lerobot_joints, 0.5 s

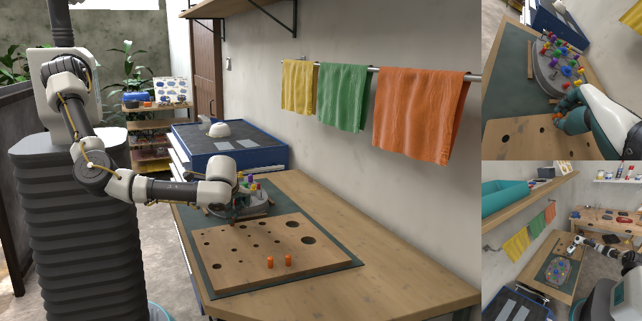R joints 14 45 65 -96 78 97, 443 -375 46, 4 6 -100, 51 86 7, 8, tips 15 34 125, 24 56 126, 6 58 126, -10 40 66, -21 39 60. Torso joints 448. Base. Camera 234 -1315 535, 24 92 -31, 97 -25 -2
{"j1.pos": 14.3, "j2.pos": 44.6, "j3.pos": 64.7, "j4.pos": -96.3, "j5.pos": 77.9, "j6.pos": 97.3, "grip.pos": 8, "thumb_x.pos": 14.8, "thumb_y.pos": 34.1, "thumb_z.pos": 125.1, "index_x.pos": 24.0, "index_y.pos": 56.1, "index_z.pos": 126.2, "middle_x.pos": 6.1, "middle_y.pos": 57.7, "middle_z.pos": 125.7, "ring_x.pos": -9.7, "ring_y.pos": 40.1, "ring_z.pos": 66.5, "little_x.pos": -21.2, "little_y.pos": 38.8, "little_z.pos": 59.6, "t1.pos": 448.0, "forward.pos": 0.0, "left.pos": 0.0, "turn_left.pos": 0.0}

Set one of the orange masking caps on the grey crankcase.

{"j1.pos": 13.0, "j2.pos": 46.1, "j3.pos": 73.5, "j4.pos": -96.3, "j5.pos": 78.6, "j6.pos": 105.4, "grip.pos": 0, "thumb_x.pos": 16.7, "thumb_y.pos": 48.0, "thumb_z.pos": 120.9, "index_x.pos": 22.9, "index_y.pos": 52.0, "index_z.pos": 123.3, "middle_x.pos": 6.2, "middle_y.pos": 51.8, "middle_z.pos": 122.1, "ring_x.pos": -9.6, "ring_y.pos": 40.0, "ring_z.pos": 61.4, "little_x.pos": -20.2, "little_y.pos": 39.3, "little_z.pos": 55.8, "t1.pos": 447.9, "forward.pos": 0.0, "left.pos": 0.0, "turn_left.pos": 0.0}
